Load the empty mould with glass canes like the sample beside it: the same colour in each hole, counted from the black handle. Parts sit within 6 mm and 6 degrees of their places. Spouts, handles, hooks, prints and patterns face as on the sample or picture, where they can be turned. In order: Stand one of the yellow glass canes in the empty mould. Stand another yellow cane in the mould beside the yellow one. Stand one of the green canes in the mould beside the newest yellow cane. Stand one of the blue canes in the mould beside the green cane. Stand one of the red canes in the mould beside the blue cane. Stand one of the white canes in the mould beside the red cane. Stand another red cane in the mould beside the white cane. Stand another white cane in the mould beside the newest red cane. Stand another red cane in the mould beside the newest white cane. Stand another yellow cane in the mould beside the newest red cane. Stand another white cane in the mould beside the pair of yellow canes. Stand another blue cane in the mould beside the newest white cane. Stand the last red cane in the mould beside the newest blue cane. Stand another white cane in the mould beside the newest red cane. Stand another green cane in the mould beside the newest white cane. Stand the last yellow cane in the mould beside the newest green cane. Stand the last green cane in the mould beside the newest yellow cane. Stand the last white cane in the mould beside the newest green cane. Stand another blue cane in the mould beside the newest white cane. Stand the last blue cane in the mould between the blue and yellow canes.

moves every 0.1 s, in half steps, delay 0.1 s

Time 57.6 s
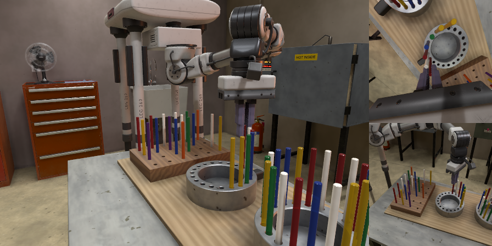C514 R532541383501600499401501484007e566487466

R500500500500500500515
hold
hold
hold
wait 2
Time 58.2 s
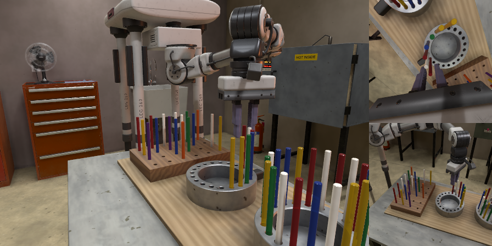C514 R532541383501600499401501484022e566487466

R500498500
R500486500
R500468500
R499444502
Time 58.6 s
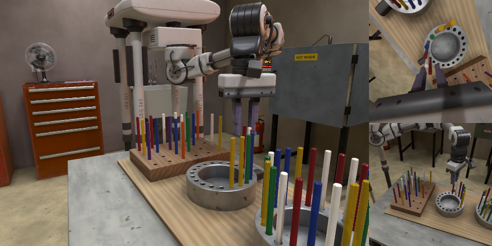C514 R532537383501600499401501484022e566485466

R498424510500498500500e493470506
R490428535500494500500
R481446564500492500500
R475474586500486500500
